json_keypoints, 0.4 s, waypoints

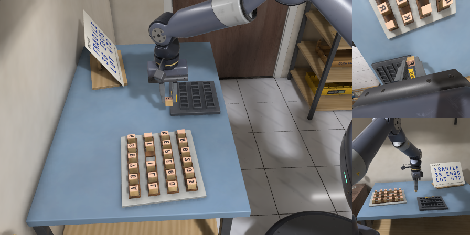R 660 -92 82, -1 1 -100, 93 38 -1, 21. Camera 406 643 698, 22 -71 -67, -96 -29 -1
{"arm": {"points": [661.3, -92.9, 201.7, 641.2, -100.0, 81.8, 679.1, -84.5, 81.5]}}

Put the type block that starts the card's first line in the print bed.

{"arm": {"points": [664.1, -203.2, 199.9, 648.7, -208.2, 79.9, 677.9, -197.3, 79.8]}}
